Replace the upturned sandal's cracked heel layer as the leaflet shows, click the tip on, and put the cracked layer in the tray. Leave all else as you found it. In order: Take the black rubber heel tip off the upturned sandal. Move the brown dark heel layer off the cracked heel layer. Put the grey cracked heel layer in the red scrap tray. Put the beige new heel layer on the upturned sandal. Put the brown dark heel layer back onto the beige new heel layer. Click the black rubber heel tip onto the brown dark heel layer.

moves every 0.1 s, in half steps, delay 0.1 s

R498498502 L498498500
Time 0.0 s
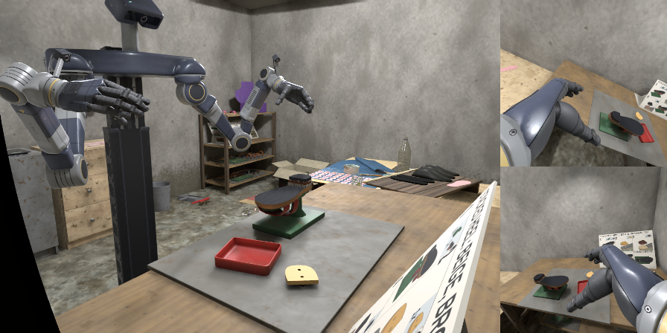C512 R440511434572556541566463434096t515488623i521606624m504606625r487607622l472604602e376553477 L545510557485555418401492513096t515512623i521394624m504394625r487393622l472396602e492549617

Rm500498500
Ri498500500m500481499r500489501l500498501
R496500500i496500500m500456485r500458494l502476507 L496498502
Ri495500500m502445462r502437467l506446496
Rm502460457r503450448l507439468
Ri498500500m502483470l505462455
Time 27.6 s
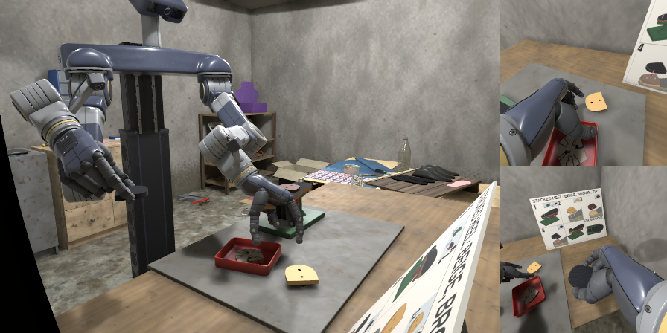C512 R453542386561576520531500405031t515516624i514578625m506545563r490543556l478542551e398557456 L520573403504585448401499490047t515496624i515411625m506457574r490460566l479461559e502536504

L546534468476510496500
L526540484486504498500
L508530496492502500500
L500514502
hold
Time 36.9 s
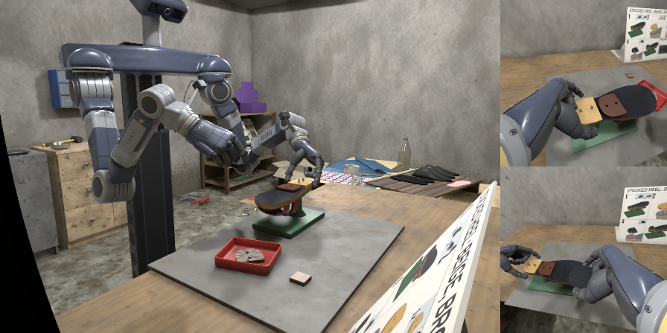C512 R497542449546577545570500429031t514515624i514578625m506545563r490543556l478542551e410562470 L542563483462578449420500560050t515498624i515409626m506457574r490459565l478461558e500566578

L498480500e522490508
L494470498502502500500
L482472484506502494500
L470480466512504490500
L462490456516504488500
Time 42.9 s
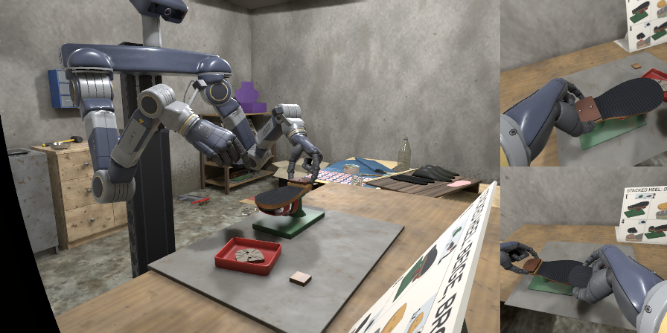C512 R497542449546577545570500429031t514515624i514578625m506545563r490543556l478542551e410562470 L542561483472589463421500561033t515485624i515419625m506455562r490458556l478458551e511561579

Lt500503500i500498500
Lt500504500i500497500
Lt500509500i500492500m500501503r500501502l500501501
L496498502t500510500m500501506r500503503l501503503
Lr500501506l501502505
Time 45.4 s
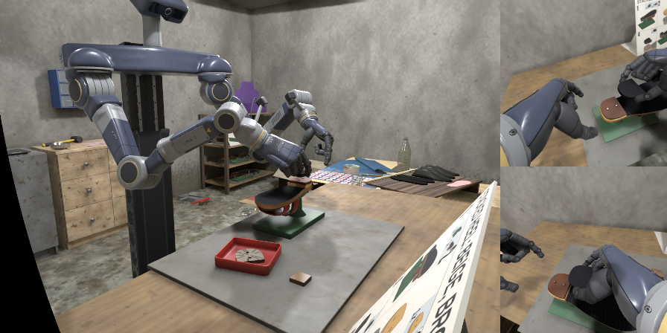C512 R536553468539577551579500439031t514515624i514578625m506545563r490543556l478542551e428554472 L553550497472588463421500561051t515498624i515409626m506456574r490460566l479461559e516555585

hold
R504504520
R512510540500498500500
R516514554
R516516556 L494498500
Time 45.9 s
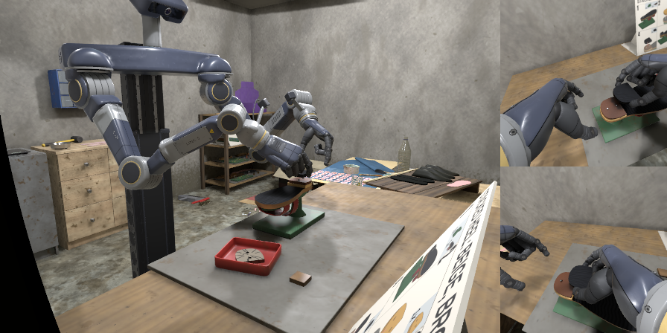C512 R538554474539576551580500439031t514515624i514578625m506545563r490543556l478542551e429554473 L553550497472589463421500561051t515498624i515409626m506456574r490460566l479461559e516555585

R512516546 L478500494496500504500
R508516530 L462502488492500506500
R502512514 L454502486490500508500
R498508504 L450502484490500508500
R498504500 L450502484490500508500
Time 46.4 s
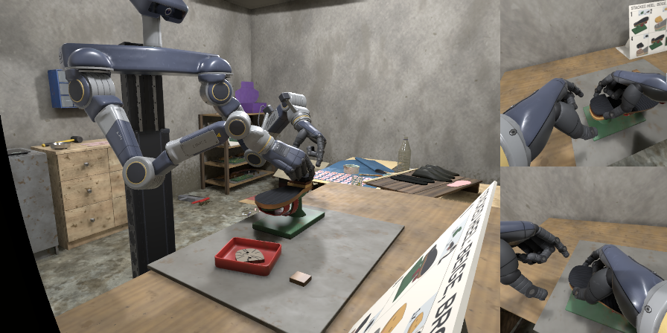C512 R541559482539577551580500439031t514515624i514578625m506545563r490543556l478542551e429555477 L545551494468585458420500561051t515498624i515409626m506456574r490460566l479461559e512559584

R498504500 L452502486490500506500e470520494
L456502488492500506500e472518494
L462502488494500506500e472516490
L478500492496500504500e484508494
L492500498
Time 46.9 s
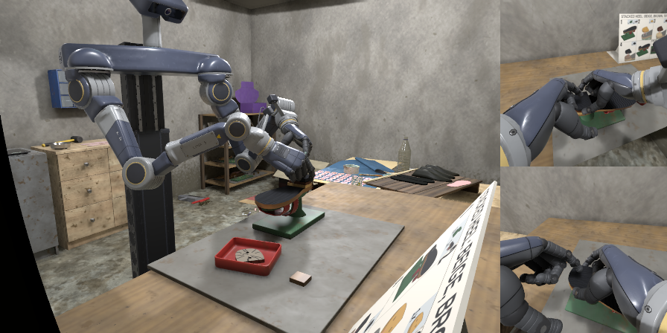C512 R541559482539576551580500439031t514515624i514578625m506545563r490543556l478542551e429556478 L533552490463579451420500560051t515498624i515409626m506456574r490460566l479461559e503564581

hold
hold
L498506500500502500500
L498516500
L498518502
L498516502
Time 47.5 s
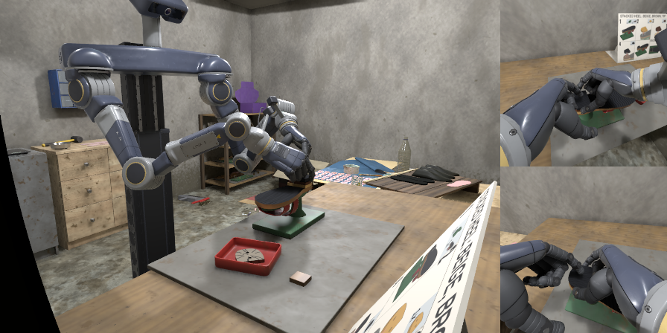C512 R541559482539576551580500439031t515515624i514578625m506545563r490543556l478542551e429556478 L533553490462579451421500561051t515498624i515409626m506456574r490460566l479461559e500566581

L498514500
L498514500
L496516500
L496522500
L496526498
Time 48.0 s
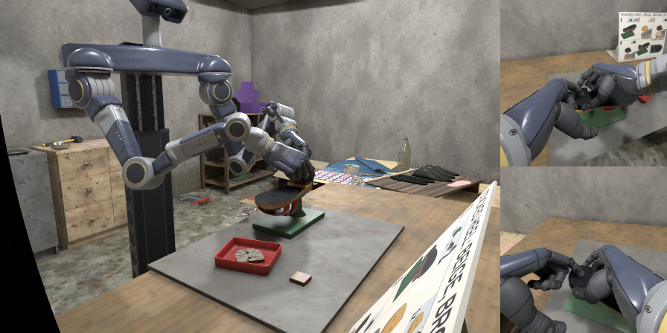C512 R541559482539577551580500439031t515516624i514578625m506545563r490543556l478542551e429555478 L534557491463579450421502561051t515498624i517409626m506456574r490460566l479461559e495568580

L496528496
hold
hold
L496514494i494499500
R498498500 L494504494
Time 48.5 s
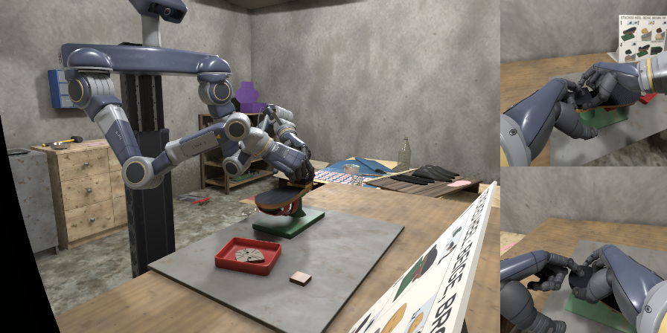C512 R541560482539577551579500439031t514516624i514578625m506545563r490543556l478542551e429555478 L534558491465578448420505560051t515498624i519409626m506456574r490460566l479461559e491569579

L496494494
L496484496i495499499
R498496500 L496476500
R496494500 L496472502i501500500
R496492500t501523495i503478496 L496478502i503500500
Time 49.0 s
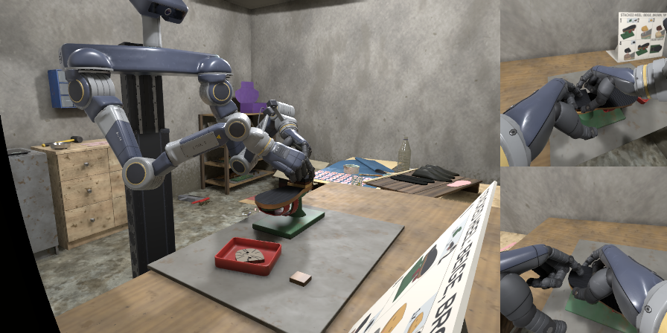C512 R541560482539577551580500439031t514515624i514578625m506545563r490543556l478542551e429556478 L533554490463579451421500561051t515498624i512409625m506456574r490460566l479461559e499567580

L496486500
R496492500 L496492500
hold
hold
R498496500t501517497i502482497 L500488514e508494512
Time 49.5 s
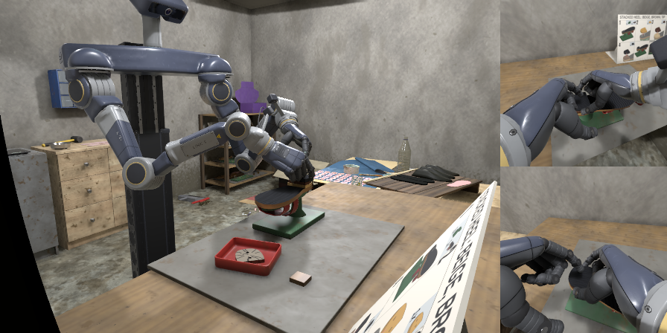C512 R541559482539577551579500439031t514516624i514578626m506545563r490543556l478542551e429556478 L533551490462579451421500561051t515498624i515409625m506456574r490460566l479461559e502565580

R498500500t501506499i501494499 L506480526
Rt500499500i500501500 L508476530
R496500500t500498500i500503500 L506476530
Rt500497500i500503500 L508476530
Rt500497500i500504500 L508476530
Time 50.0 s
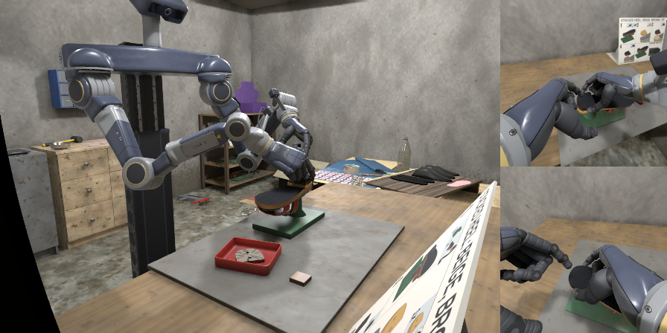C512 R541559482539576551579500439034t514513624i514580625m506545563r490543556l478542551e429556478 L535546496462579451421500561051t515498624i515409625m506456574r490460566l479461559e505563584

Rt501489500i501511500m500499505r500500503l501498502 L508474530
Rt501487500i501512500m500498507r500499504l501498505 L508474532
Rt501490500m500499509r500498507l500499504 L508476532
R498496500m500500506l500499503 L508476530
R494478500m500501504r500501503 L508476530
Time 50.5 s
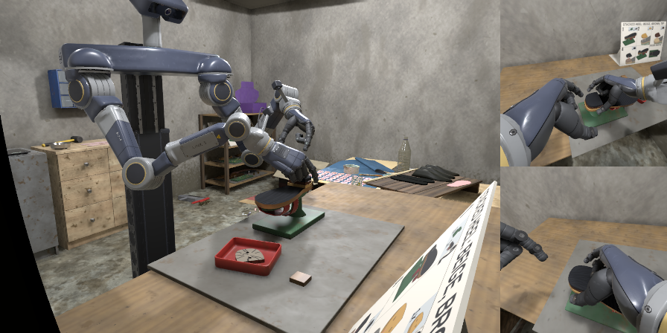C512 R541559482539576551580500439053t514500624i515593625m506543570r490541561l479540555e429556478 L538540505462579451421500561051t515498624i515409625m506456574r490460566l479461559e508560588

R488458496r500500502l500500502 L508476530
R468448486r500500502l500500502 L506476528
R444446478m500500501 L504480522e510484518
R426450470r500499501l501500502 L500488512
R418454464 L498496504
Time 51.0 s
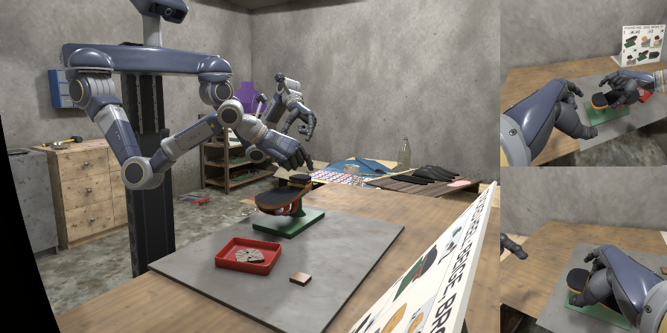C512 R535549479539577551579500439055t515499624i515594625m506544574r490541565l478539558e428555475 L541534512462579451421500561051t515498624i515409625m506456574r490460566l479461559e511556592

R418458464
R424462468
R440470476e482500480
R458478484
R478488492
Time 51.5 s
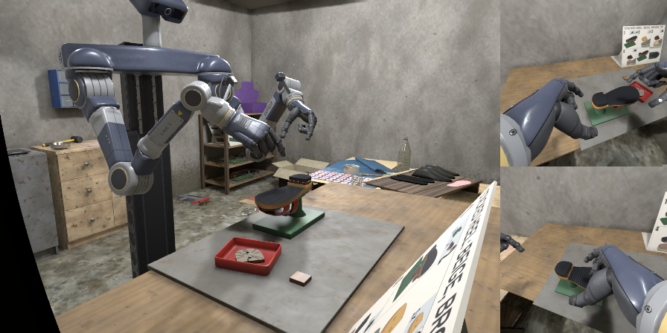C512 R515538471540576551579500439055t515499624i515594625m506544574r490540566l479539559e421558471 L541534513462579451421500561051t515498624i515409625m506456574r490460566l479461559e511555592

R492496498
hold
hold
hold
hold
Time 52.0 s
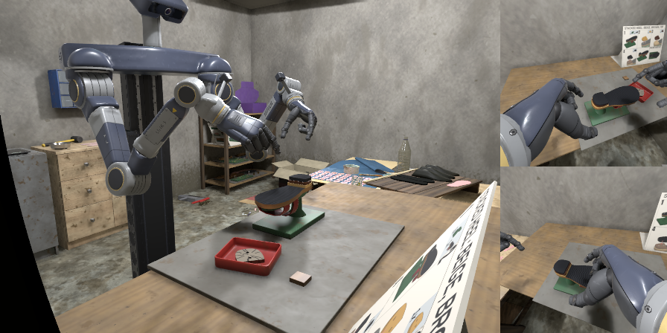C512 R513537470539576551580500439055t515499624i515594625m506544574r490540566l479539559e421557470 L541534513462579451421500561051t515498624i515409625m506456574r490460566l479461559e511555592

hold
hold
hold
hold
hold
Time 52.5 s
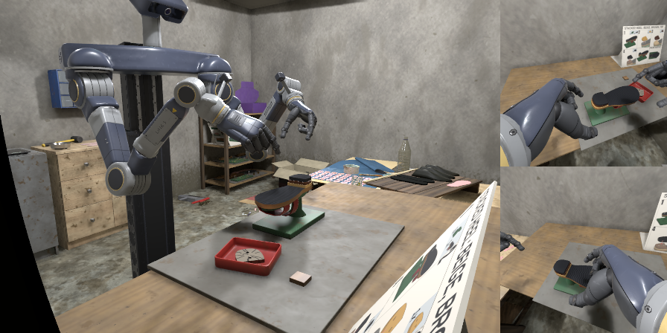C512 R513537470539576551580500439055t515499624i515594625m506544574r490540566l479539559e421557470 L541534513462579451421500561051t515498624i515409625m506456574r490460566l479461559e511555592

done
